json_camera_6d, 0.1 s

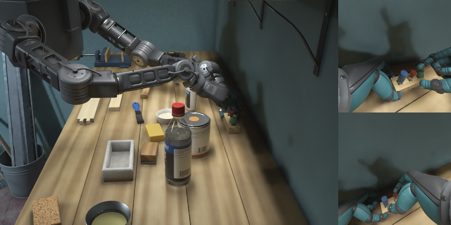R 208 -34 1281, 40 46 79, 79 27 -55, 22, tips 15 21 125, 15 72 126, 6 44 74, -10 41 66. L 235 12 1350, -17 93 -32, -98 -14 10, 22, tips 15 -21 124, 15 -72 125, 6 -44 66, -10 -42 58. Camera 633, -1 -90 -44
{"right": {"position": [0.208, -0.034, 1.281], "rotation": [0.469, -0.845, 0.259, 0.789, 0.268, -0.553], "gripper": 0.022, "thumb": [0.015, 0.021, 0.125], "index": [0.015, 0.072, 0.126], "middle": [0.006, 0.044, 0.074], "ring": [-0.010, 0.041, 0.066]}, "left": {"position": [0.235, 0.012, 1.350], "rotation": [-0.052, -0.337, -0.940, -0.985, -0.140, 0.105], "gripper": 0.022, "thumb": [0.015, -0.021, 0.124], "index": [0.015, -0.072, 0.125], "middle": [0.006, -0.044, 0.066], "ring": [-0.010, -0.042, 0.058]}}

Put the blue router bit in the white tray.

{"right": {"position": [0.222, -0.029, 1.297], "rotation": [0.469, -0.845, 0.258, 0.788, 0.268, -0.554], "gripper": 0.022, "thumb": [0.015, 0.021, 0.125], "index": [0.015, 0.072, 0.126], "middle": [0.006, 0.044, 0.074], "ring": [-0.010, 0.041, 0.066]}, "left": {"position": [0.235, 0.011, 1.350], "rotation": [-0.053, -0.337, -0.940, -0.984, -0.141, 0.106], "gripper": 0.007, "thumb": [0.016, -0.038, 0.120], "index": [0.017, -0.055, 0.121], "middle": [0.006, -0.044, 0.064], "ring": [-0.010, -0.041, 0.058]}}
